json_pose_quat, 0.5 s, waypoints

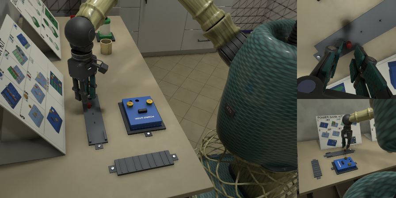R 705 -148 57, 0 1 -100, 75 67 0, 26. Camera 743 566 609, -28 -73 -62, -95 29 9
{"arm": {"position": [0.705, -0.148, 0.057], "rotation": [0.003, -0.409, -0.913, -0.002], "gripper": 0.026}}

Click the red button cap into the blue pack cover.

{"arm": {"position": [0.707, -0.149, 0.056], "rotation": [0.000, -0.407, -0.913, 0.000]}}
